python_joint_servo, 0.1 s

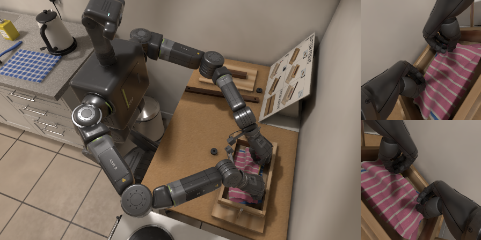R joints 75 37 -80 79 61 -53 27, 616 -175 69, 1 0 -100, 94 34 1, 4, tips 15 38 124, 21 57 125, 4 57 125, -13 54 122, -27 55 109. L joints 77 8 -82 63 54 -56 36, 619 -43 69, 1 0 -100, -91 42 -1, 0, tips 15 -42 122, 21 -55 124, 4 -57 124, -13 -54 122, -28 -56 109. Torso joints 316. Base. Camera 533 -576 1045, -24 53 -81, 94 33 -6
right.servo_j([1.307, 0.653, -1.394, 1.385, 1.065, -0.929, 0.472])
right.gripper.move(0.004)
right.move_thumb(0.015, 0.038, 0.124)
right.move_index(0.021, 0.057, 0.125)
right.move_middle(0.004, 0.057, 0.125)
right.move_ring(-0.013, 0.054, 0.122)
right.move_little(-0.027, 0.055, 0.109)
left.servo_j([1.344, 0.141, -1.436, 1.098, 0.939, -0.984, 0.626])
left.gripper.move(0.000)
left.move_thumb(0.015, -0.042, 0.122)
left.move_index(0.021, -0.055, 0.124)
left.move_middle(0.004, -0.057, 0.124)
left.move_ring(-0.013, -0.054, 0.122)
left.move_little(-0.028, -0.056, 0.109)
torso.move(0.316)
base.move(0.000, 0.000, 0.000)

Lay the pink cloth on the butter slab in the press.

right.servo_j([1.304, 0.653, -1.395, 1.383, 1.066, -0.927, 0.470])
right.gripper.move(0.006)
right.move_index(0.021, 0.058, 0.125)
left.servo_j([1.343, 0.140, -1.436, 1.095, 0.940, -0.983, 0.625])
left.gripper.move(0.002)
left.move_thumb(0.015, -0.040, 0.123)
left.move_index(0.020, -0.055, 0.125)
left.move_middle(0.004, -0.057, 0.125)
left.move_ring(-0.013, -0.053, 0.122)
left.move_little(-0.028, -0.055, 0.109)
